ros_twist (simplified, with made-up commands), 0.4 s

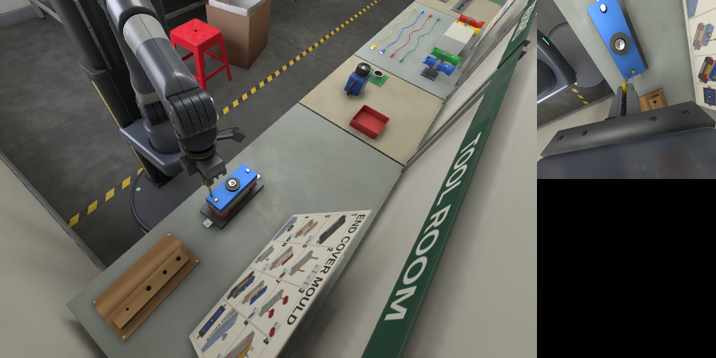R 430 -125 180, 0 0 -100, 98 -18 0, 5. Base. Camera 711 -314 721, -26 46 -85, 78 62 9

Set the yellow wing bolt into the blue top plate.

twist: {linear: {x: -0.001, y: 0.000, z: -0.023}, angular: {x: 0.00, y: 0.00, z: 0.00}}
gripper: {position: 0.000}
cmd_vel: {linear: {x: 0.000, y: 0.000}, angular: {z: 0.000}}
